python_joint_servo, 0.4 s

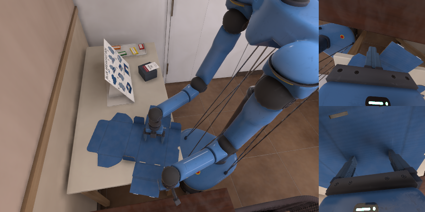R joints -37 17 75 7 -85 -43, 452 96 17, 3 17 -99, -98 18 0, 94. L joints 27 -2 101 0 -99 -107, 386 370 26, 0 0 -100, 99 17 0, 0. Torso joints 715. Base. Camera 455 564 1002, -3 -59 -80, -100 2 3
right.servo_j([-0.641, 0.295, 1.304, 0.118, -1.478, -0.755])
right.gripper.move(0.094)
left.servo_j([0.469, -0.031, 1.756, 0.003, -1.726, -1.869])
left.gripper.move(0.000)
torso.move(0.715)
base.move(0.000, 0.000, 0.000)

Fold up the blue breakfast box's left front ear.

right.servo_j([-0.640, 0.296, 1.255, 0.122, -1.429, -0.761])
left.servo_j([0.430, -0.046, 1.713, -0.002, -1.670, -1.832])
torso.move(0.714)
